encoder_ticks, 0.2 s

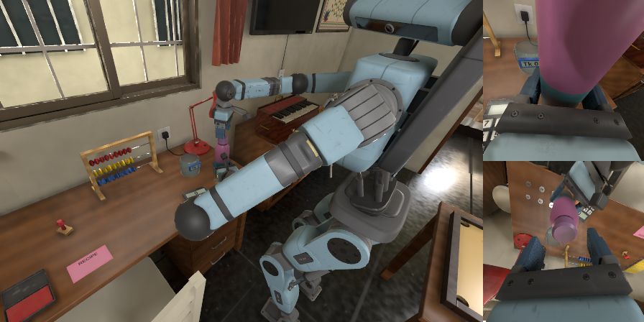R joints 74 -10 -85 70 -108 92 -130, 537 200 360, 0 0 -100, -50 87 0, 74. L joints 36 48 -88 102 -64 -42 -60, 537 200 171, 89 -42 -17, -42 -91 0, 65. Torso joints 479. Camera -44 781 813, 50 -63 -59, -73 -67 10
2889,1930,1086,2845,822,3097,564,74,2459,2594,1043,3209,1324,1570,1369,65,479

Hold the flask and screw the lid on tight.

2880,1929,1072,2836,818,3080,527,74,2459,2595,1043,3210,1323,1569,1369,52,479
